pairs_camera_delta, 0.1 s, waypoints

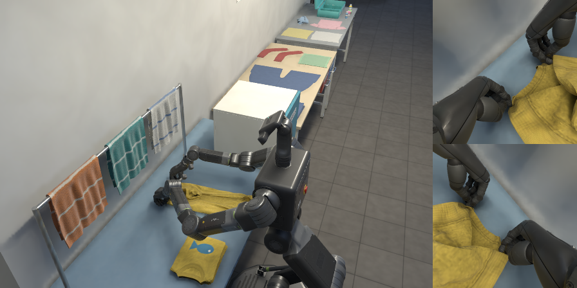R -224 232 2144, 2 87 49, -100 5 -5, 0, tips 13 64 112, 20 47 121, 3 52 123, -13 53 122, -27 55 109. L -276 316 2027, 7 76 64, 80 35 -50, 0, tips 16 -57 116, 24 -48 122, 4 -52 123, -12 -51 121, -27 -54 109. Base. Camera 1439, -2 -82 -58

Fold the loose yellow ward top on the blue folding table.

R: position x=+1 y=+1 z=+1 rotation rx=+0.0 ry=+0.0 rz=+0.0 thumb thumb_x=+2 thumb_y=-26 thumb_z=+12 index index_x=+1 index_y=+10 index_z=+5 middle middle_x=+0 middle_y=+6 middle_z=+3 ring ring_x=+0 ring_y=+5 ring_z=+0 little little_x=+0 little_y=+5 little_z=+0 | L: position x=+1 y=+0 z=+0 rotation rx=+0.4 ry=+0.9 rz=+0.1 thumb thumb_x=-1 thumb_y=+20 thumb_z=+8 index index_x=-3 index_y=-8 index_z=+3 middle middle_x=+0 middle_y=-4 middle_z=+2 ring ring_x=+0 ring_y=-6 ring_z=+0 little little_x=+0 little_y=-5 little_z=+0 | base forward=-1 left=+0 turn_left=+0.0
